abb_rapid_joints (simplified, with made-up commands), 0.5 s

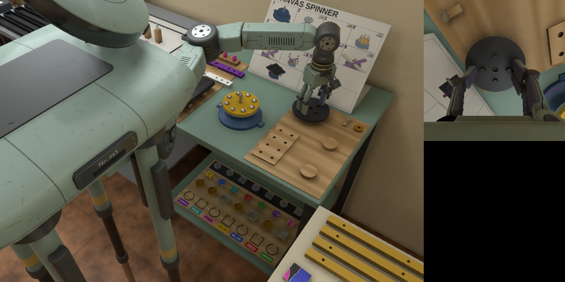R joints -21 101 85 86 79 96 49, 744 -219 40, 0 0 -100, -90 43 0, 71. Torso joints 617. Base. Camera -212 -548 836, 55 44 -71, 61 -79 -1
MoveAbsJ [-21.0,100.8,84.6,86.1,79.5,95.9,49.1], v10, fine, tool0;
g_MoveTo 70.7;
Set_torso [617.2];
Set_base [0.0,0.0,0.0];

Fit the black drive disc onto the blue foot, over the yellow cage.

g_MoveTo 49.7;
Set_base [-0.1,0.1,0.0];
